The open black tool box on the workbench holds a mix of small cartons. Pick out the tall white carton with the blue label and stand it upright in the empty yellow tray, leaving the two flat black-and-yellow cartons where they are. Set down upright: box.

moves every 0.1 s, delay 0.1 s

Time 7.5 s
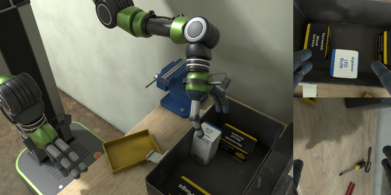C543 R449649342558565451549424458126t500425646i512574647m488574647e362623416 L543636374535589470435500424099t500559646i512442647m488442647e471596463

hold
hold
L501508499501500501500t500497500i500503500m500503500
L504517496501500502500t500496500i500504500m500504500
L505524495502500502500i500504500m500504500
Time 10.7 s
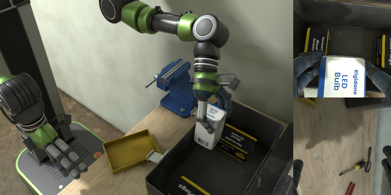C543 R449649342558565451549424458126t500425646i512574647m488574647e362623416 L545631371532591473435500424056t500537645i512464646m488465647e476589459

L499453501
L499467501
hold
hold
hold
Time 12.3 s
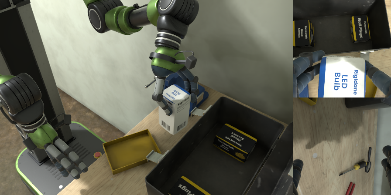C543 R449649342558565451549424458126t500425646i512574647m488574647e362623416 L516618371527590466421500438056t500537645i512464646m488465647e464600461

L435524502500514501500
L441533502499514500500
L449540502499514500500
L461546502500512500500
L472548502500510500500
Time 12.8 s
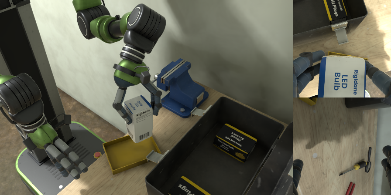C543 R449649342558565451549424458126t500425646i512574647m488574647e362623416 L492630372520590461411500455056t500537645i512464646m488465647e452609467

L483546502
L490543502
L496536501
L498531502
L499523501
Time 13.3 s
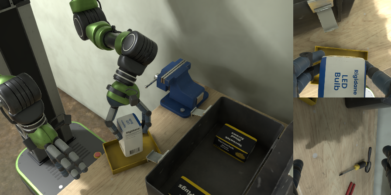C543 R449649342558565451549424458126t500425646i512574647m488574647e362623416 L487647372517590460408500461056t500537645i512464646m488465647e447613472

L499517501
L499510501
hold
hold
L500500502
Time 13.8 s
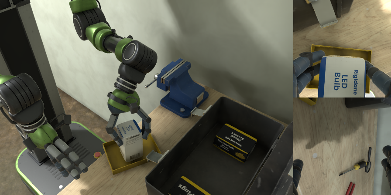C543 R449649342558565451549424458126t500425646i512574647m488574647e362623416 L486653372517590460408500461056t500537645i512464646m488465647e446614473

hold
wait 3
L500500501
hold
hold
hold
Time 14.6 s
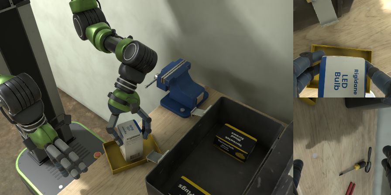C543 R449649342558565451549424458126t500425646i512574647m488574647e362623416 L487653372517590460408500461056t500537645i512464646m488465647e446614473

Lt500493499i500506499m500506499
L499498501t500499500i500501500m500500501
Lt500502500i500498500m500498500
Lt500503500i500497500m500497500
L499498502t500503500i500496500m500496500
L499496503t500508500i500492500m500492500
L497491506t500515500i500485500m500484500
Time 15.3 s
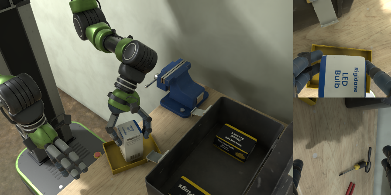C543 R449649342558565451549424458126t500425646i512574647m488574647e362623416 L487653372517590460408500461063t500541645i512460646m488461647e446614473

L496485510t500520500i500480500m500479499
L494477514
L493470517
L492463518
L491460519m500499500
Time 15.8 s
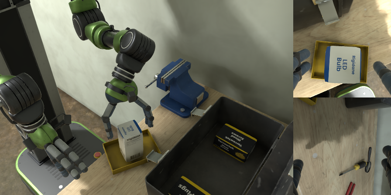C543 R449649342558565451549424458126t500425646i512574647m488574647e362623416 L485645377517590460408500461104t500561645i512440647m488440646e445615475

L492460518
L493463515
L495474511
hold
hold
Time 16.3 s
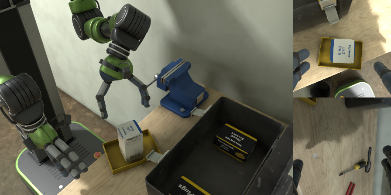C543 R449649342558565451549424458126t500425646i512574647m488574647e362623416 L482632382517590460408500461105t500562645i512440647m488439646e444616477

hold
hold
hold
hold
hold
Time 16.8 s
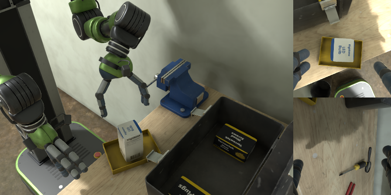C543 R449649342558565451549424458126t500425646i512574647m488574647e362623416 L482631383517590460408500461105t500562645i512440647m488439646e444616477

hold
hold
hold
hold
hold
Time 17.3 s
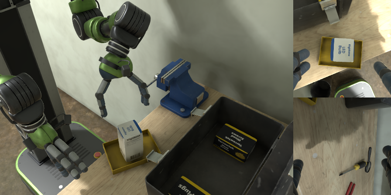C543 R449649342558565451549424458126t500425646i512574647m488574647e362623416 L482631383517590460408500461105t500562645i512440647m488439646e444616477

done
